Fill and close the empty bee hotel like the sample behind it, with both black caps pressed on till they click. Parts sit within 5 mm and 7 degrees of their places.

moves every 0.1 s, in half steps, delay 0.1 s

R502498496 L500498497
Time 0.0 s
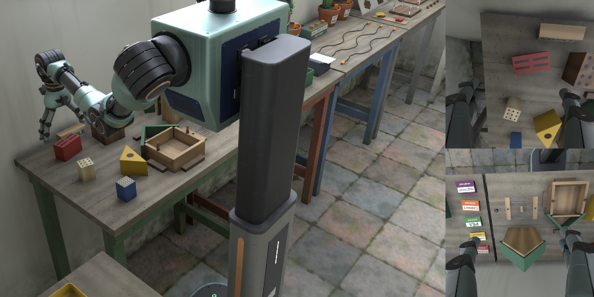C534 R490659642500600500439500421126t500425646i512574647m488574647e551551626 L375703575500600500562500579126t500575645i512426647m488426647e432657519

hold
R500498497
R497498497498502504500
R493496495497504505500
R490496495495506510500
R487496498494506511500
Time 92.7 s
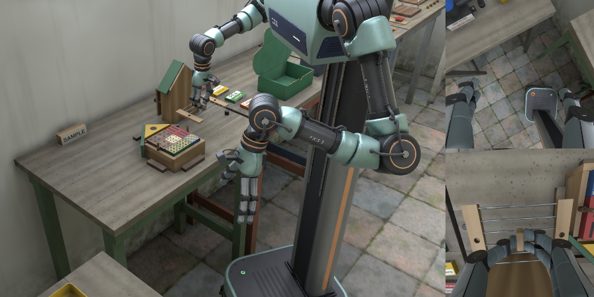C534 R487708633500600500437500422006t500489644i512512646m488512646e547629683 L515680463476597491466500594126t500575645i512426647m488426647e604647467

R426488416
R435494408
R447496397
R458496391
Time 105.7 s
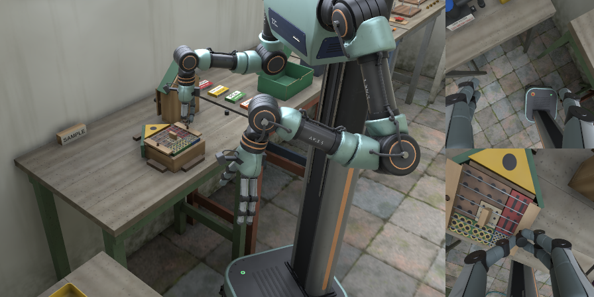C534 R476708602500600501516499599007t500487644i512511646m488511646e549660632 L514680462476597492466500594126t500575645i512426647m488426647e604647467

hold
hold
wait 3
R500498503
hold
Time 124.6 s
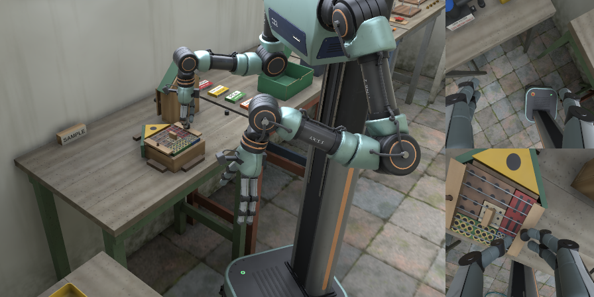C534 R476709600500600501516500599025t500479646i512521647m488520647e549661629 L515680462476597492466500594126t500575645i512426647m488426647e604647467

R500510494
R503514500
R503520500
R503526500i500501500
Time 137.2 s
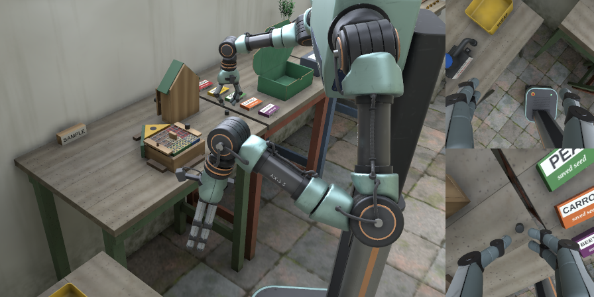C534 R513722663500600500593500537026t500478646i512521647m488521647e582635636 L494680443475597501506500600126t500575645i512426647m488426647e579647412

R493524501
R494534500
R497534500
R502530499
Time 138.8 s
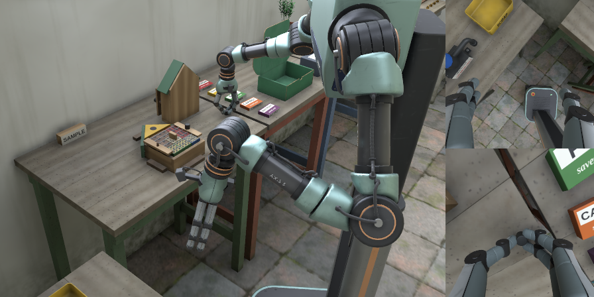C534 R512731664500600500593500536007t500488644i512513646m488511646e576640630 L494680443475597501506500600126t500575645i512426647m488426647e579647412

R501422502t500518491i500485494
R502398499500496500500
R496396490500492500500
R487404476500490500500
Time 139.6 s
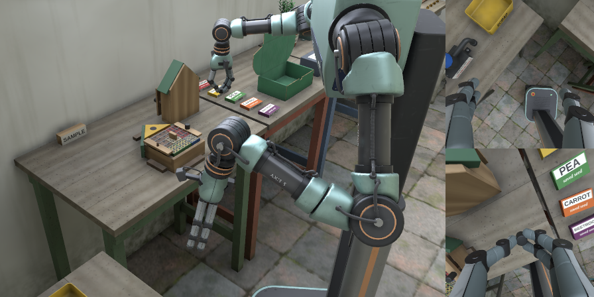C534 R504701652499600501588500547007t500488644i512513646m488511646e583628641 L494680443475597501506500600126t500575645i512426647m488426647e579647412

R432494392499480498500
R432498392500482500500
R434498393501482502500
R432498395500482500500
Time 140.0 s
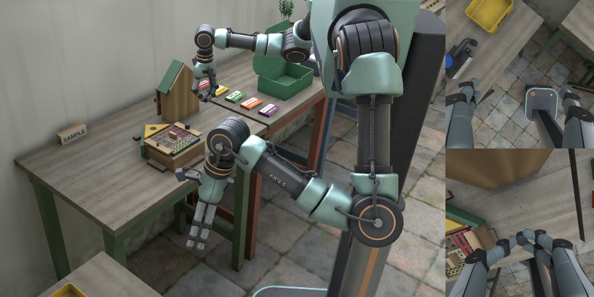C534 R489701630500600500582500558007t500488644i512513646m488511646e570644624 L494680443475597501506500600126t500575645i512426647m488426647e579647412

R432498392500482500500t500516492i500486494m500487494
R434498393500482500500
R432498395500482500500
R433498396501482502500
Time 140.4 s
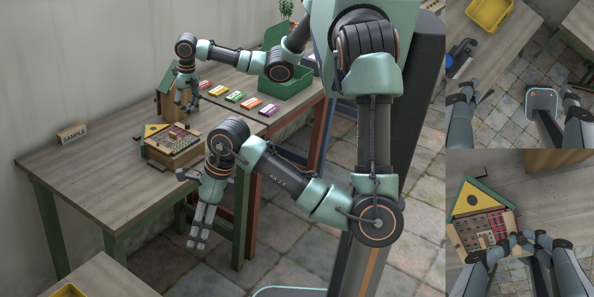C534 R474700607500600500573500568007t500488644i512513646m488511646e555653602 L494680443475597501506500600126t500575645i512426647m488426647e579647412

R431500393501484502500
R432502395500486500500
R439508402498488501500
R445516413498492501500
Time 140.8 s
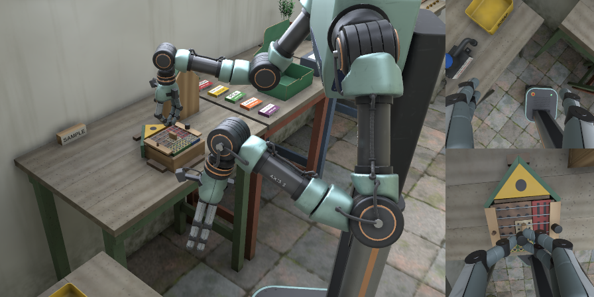C534 R460701585500600501565499576007t500488644i512513646m488511646e540650582 L494680443475597501506500600126t500575645i512426647m488426647e579647412

R464522441
R480524467
R495522488
R502514499
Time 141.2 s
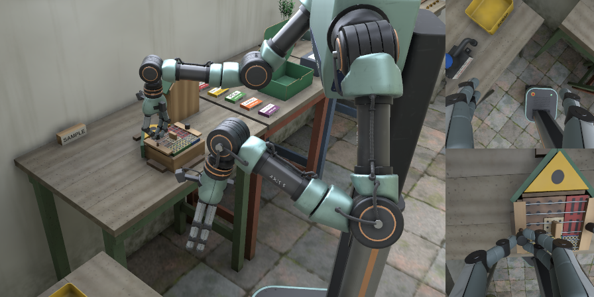C534 R452706573500600500563499578007t500488644i512513646m488511646e532645573 L494680442475597502506500600126t500575645i512426647m488426647e579647411

R503506503
R503502503
R501500502
hold
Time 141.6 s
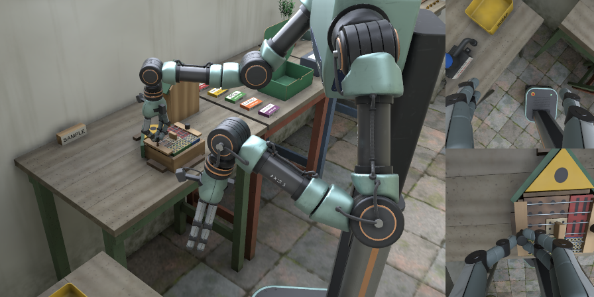C534 R452708574500600500563500577007t500488644i512513646m488511646e532645572 L494680443475597501506500600126t500575645i512426647m488426647e579647411

hold
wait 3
R504498505
hold
hold
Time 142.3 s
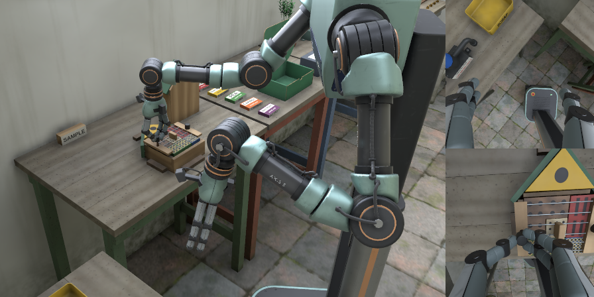C534 R452708574500600500563500577007t500488644i512513646m488511646e532645573 L494680443475597501506500600126t500575645i512426647m488426647e579647411

hold
R504500502503500497500
R505502503507500496500
R503502503i500485493m500486494
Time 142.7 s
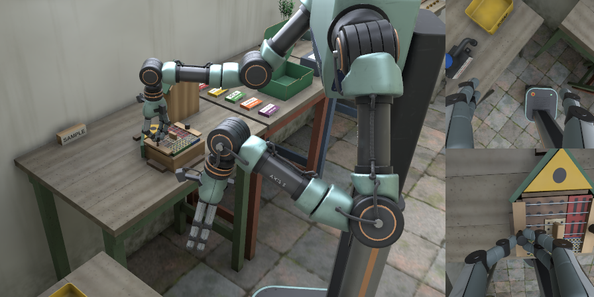C534 R453708574501600502563498577007t500488644i512513646m488511646e532645573 L494680443475597501506500600126t500575645i512426647m488426647e579647411

R501502502502500499500
R501506502
R504508502
R504510502
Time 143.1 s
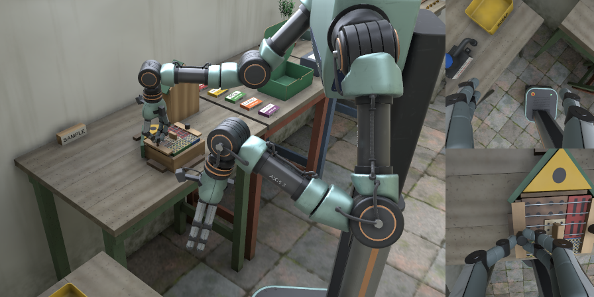C534 R453709574502600503563496577007t500488644i512513646m488511646e531644572 L494680443475597502506500600126t500575645i512426647m488426647e579647411

R503510503
R503510500
R504512502
hold
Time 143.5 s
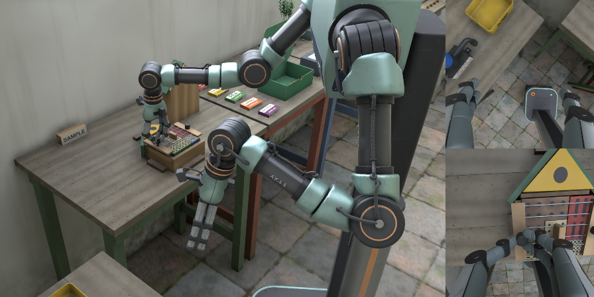C534 R453711574502600503563496577007t500488644i512513646m488511646e531644572 L495680443475597502506500600126t500575645i512426647m488426647e579647411

Rt500518492i500484493m500486494
R503500503
hold
Rt500514494i500488495m500489496
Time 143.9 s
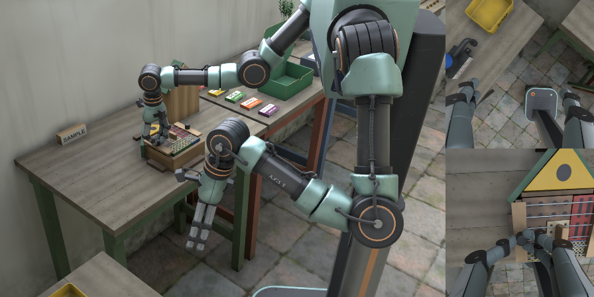C534 R453712574502600503563496577007t500488645i512512646m488511646e531644572 L494680443475597502506500600126t500575645i512426647m488426647e579647411

Rt500505498i500496499m500496499
R503498503t500499500i500501500m500501500
Rt500498500i500502500m500502500
Rt500497500i500503500m500504500
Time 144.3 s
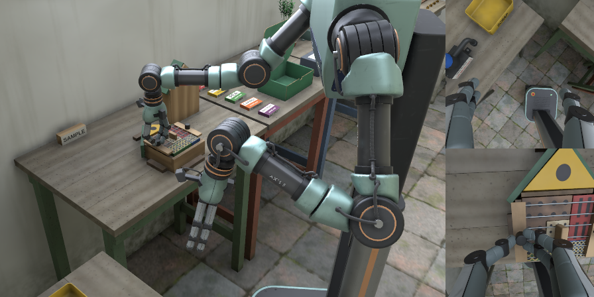C534 R453712574502600503563496577010t500485645i512514646m488512646e531644572 L494680443475597502506500600126t500575645i512426647m488426647e579647411

Rt500497500i500504500m500505500
Rt500495500i500506500m500508500
Rt500495500m500506500
hold
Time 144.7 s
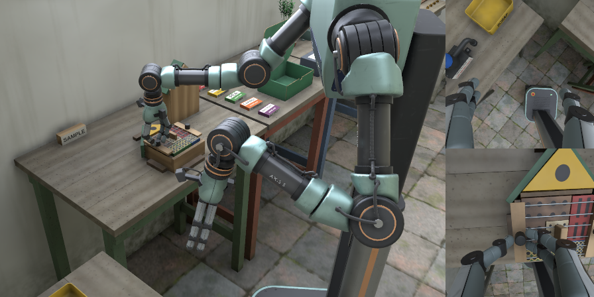C534 R453712575502600503563496577020t500481645i512518646m488518646e531644572 L494680443475597501506500600126t500575645i512426647m488426647e579647411

hold
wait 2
R503496500
R503494500
R501492502
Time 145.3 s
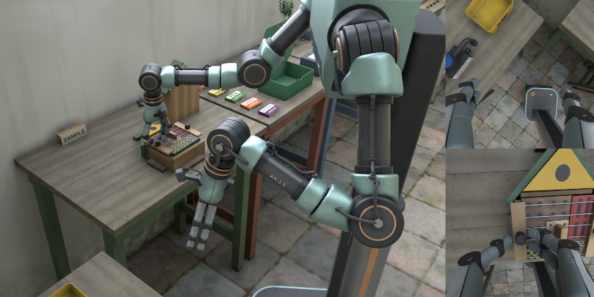C534 R453712574502600503563496577025t500478645i512520646m488521646e531644572 L494680443475597501506500600126t500575645i512426647m488426647e579647411

R500488500498500501500
R499484498
R496484493497500503500
R491484487
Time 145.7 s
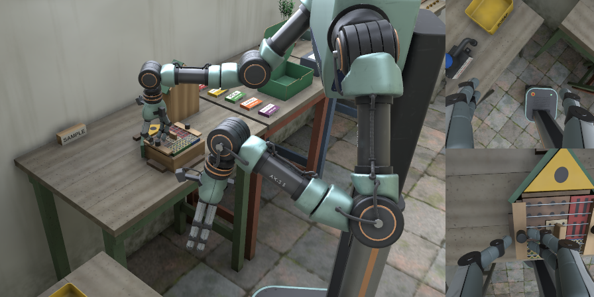C534 R452710574501600503563497577025t500478645i512520646m488521646e531644572 L494680443475597501506500600126t500575645i512426647m488426647e579647411

R491490487497500503500
R494498490
R498508494
R500514500
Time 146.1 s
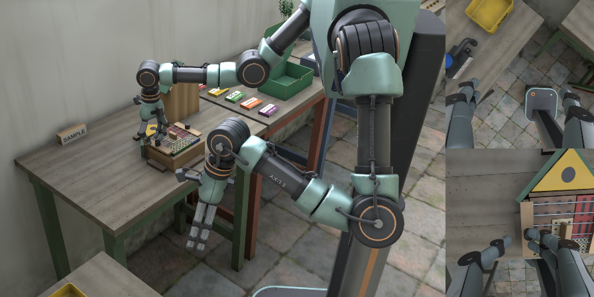C534 R450709571500600501563499577025t500478645i512520646m488521646e530643571 L494680443475597501506500600126t500575645i512426647m488426647e579647411

R501520502
R504528502i500500501m500500501
R504532502i500501502
R503536500
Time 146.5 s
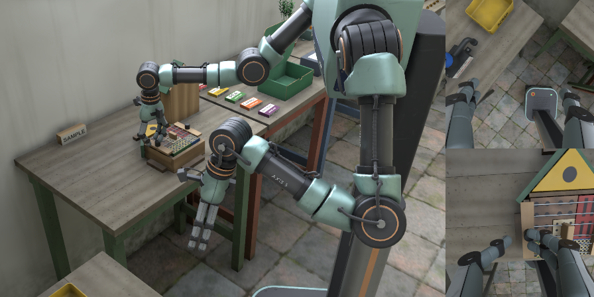C534 R450709571500600502563499577024t500478645i512519645m488519645e529642571 L495680442474597502506500600126t500575645i512426647m488426647e579647412

R503538500i500502503m500502503
Ri500503503
R503538500494498500500m500503504
R502536499i500504504
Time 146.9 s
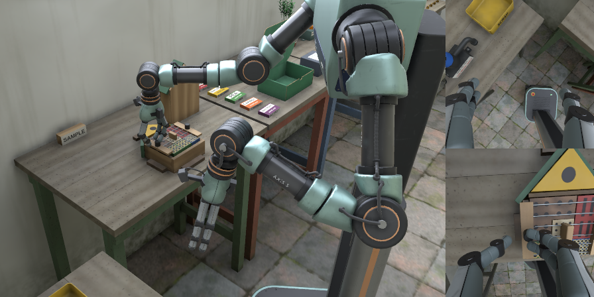C534 R450710571500600503564498577023t500478645i512519645m488519644e528641571 L496680442474597502506500600126t500575645i512426647m488426647e579647412

R503526500
R503516500i500504504m500504504
R503502500m500504504
R503490500i500504503
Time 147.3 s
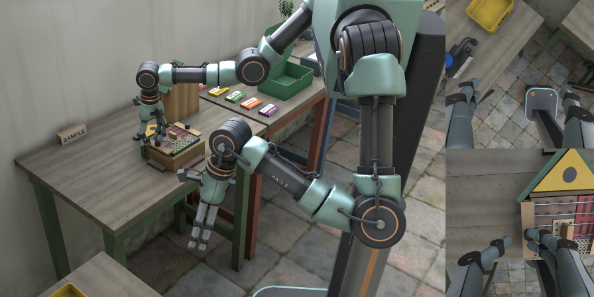C534 R450709571500600501563499578025t500478645i512520647m488520647e528642571 L495680442475597502505500600126t500575645i512426647m488426647e579648412

R504490502
Ri500500499m500501500
Ri500498498m500498498
hold
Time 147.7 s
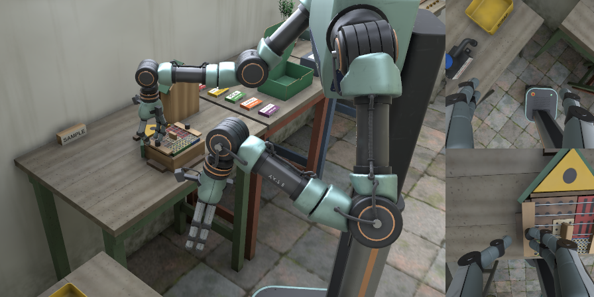C534 R450708571500600500563500578027t500478645i512523649m488523649e530643571 L494680443475597501506500600126t500575645i512426647m488426647e579647411

R503494503t500497501i500501499m500501498
R505478503t500489500i500510499m500510499
R514458504t500483500i500517499m500517499
R539450506
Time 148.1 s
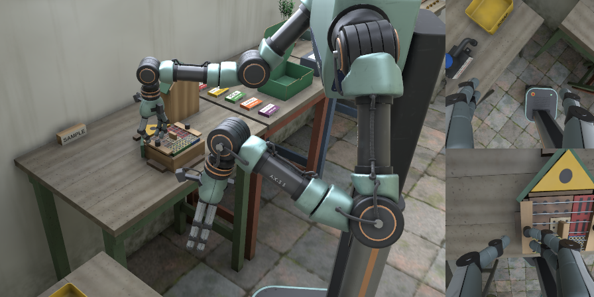C534 R451705571500600500563500578036t500473646i512526647m488526647e530644571 L494680443475597501506500600126t500575645i512426647m488426647e579647411

R568454507
R594470511
R612486513
R628500516
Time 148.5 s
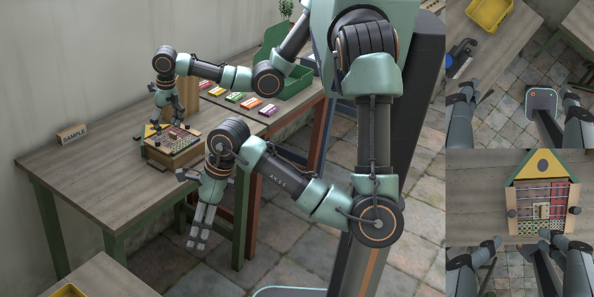C534 R465697573499600500563500578059t500461645i512538646m488538647e542651570 L494680443475597502506500600126t500575645i512426647m488426647e579647411

R632508518
R629510517
R625510516
R593506512
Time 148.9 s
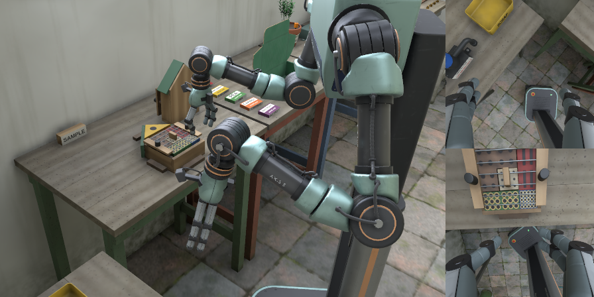C534 R492698576499600500563500578060t500461645i512538646m488538647e567660570 L494680443475597501506500600126t500575645i512426647m488426647e579647412

R562504507
R530502503
R510500502
hold
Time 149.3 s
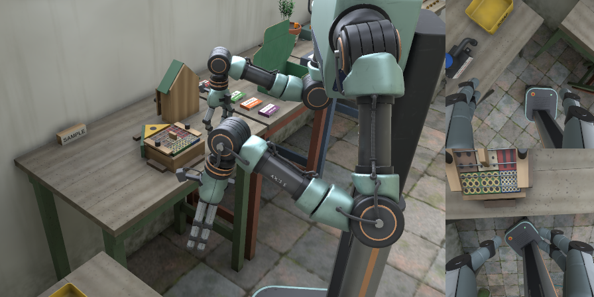C534 R503699577499600500563500578060t500461645i512538646m488538647e580661572 L494680443475597501506500600126t500575645i512426647m488426647e579647412

hold
hold
hold
hold
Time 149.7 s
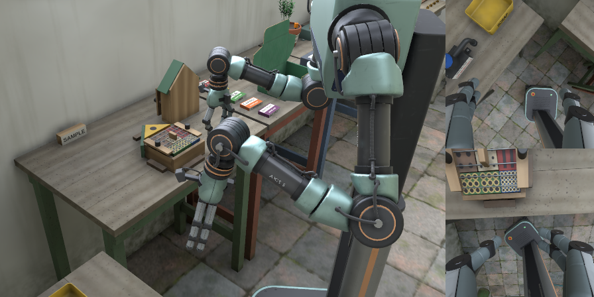C534 R503699577500600500563500578060t500461645i512538646m488538647e580661572 L494680443475597501506500600126t500575645i512426647m488426647e579647412

hold
hold
hold
hold
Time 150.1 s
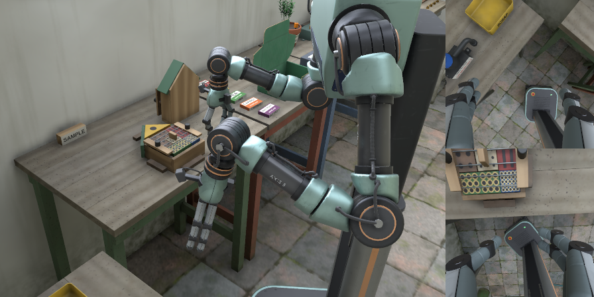C534 R503699577500600500563500578060t500461645i512538646m488538647e580661572 L494680443475597501506500600126t500575645i512426647m488426647e579647412

hold
hold
hold
hold
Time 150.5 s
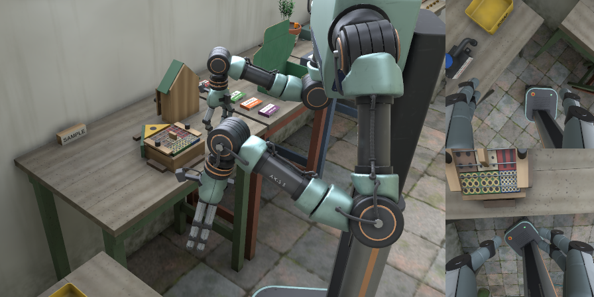C534 R503699577500600500563500578060t500461645i512538646m488538647e580661572 L494680443475597502506500600126t500575645i512426647m488426647e579647412

done
